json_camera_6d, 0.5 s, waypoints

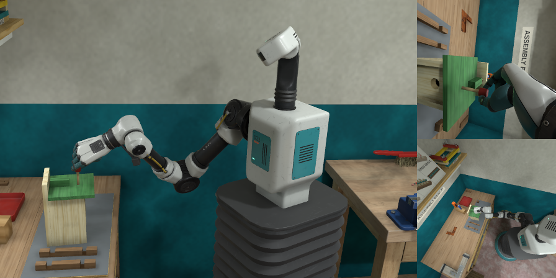R -431 93 1622, -63 45 63, -60 23 -77, 6, tips 16 32 124, 16 61 125, 6 45 62, -11 43 55, -22 42 51. Base. Camera 954, 4 -93 -36
{"arm": {"position": [-0.431, 0.093, 1.622], "rotation": [0.495, 0.860, -0.123, -0.596, 0.233, -0.768], "gripper": 0.006, "thumb": [0.016, 0.032, 0.124], "index": [0.016, 0.061, 0.125], "middle": [0.006, 0.045, 0.062], "ring": [-0.011, 0.043, 0.055], "little": [-0.022, 0.042, 0.051]}, "base": [0.000, 0.000, 0.000]}

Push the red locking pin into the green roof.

{"arm": {"position": [-0.432, 0.108, 1.628], "rotation": [0.487, 0.865, -0.118, -0.596, 0.231, -0.769], "gripper": 0.000, "thumb": [0.016, 0.045, 0.120], "index": [0.017, 0.050, 0.121], "middle": [0.006, 0.045, 0.062], "ring": [-0.011, 0.043, 0.055], "little": [-0.022, 0.042, 0.051]}, "base": [0.000, 0.000, -0.001]}
